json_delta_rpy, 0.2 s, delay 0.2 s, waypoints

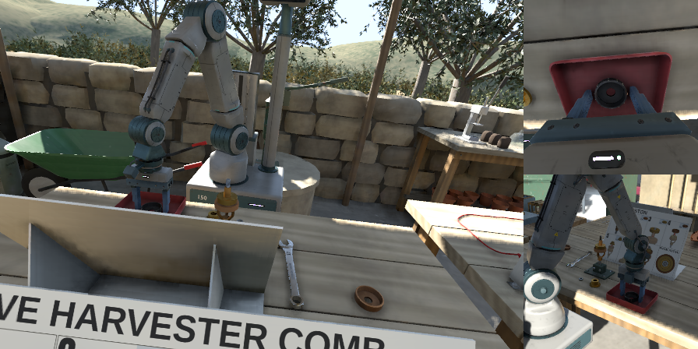R 371 -156 18, 0 0 -100, 6 -100 0, 70. Base. Camera 1022 183 442, -92 -5 -39, -10 99 10

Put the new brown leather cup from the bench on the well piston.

{"arm": {"position": {"x": 0.0, "y": 0.0, "z": 50.1}, "rotation": {"roll": 0.0, "pitch": -0.1, "yaw": -0.5}, "grip": 0.74}}
